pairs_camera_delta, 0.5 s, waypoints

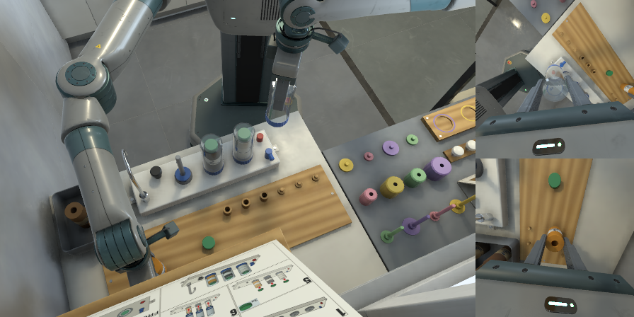R -204 260 851, -1 43 90, 37 84 -40, 43. L 101 -149 824, -1 43 90, -25 87 -42, 58. Base. Camera 964, 1 -43 -90

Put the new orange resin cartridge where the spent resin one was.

R: position x=+1 y=-35 z=-28 rotation rx=+0.0 ry=-0.2 rz=-0.1 grip=-8 | L: position x=+0 y=+0 z=-1 rotation rx=+0.0 ry=-0.1 rz=-0.1 grip=-12 | base forward=+0 left=+0 turn_left=+0.0
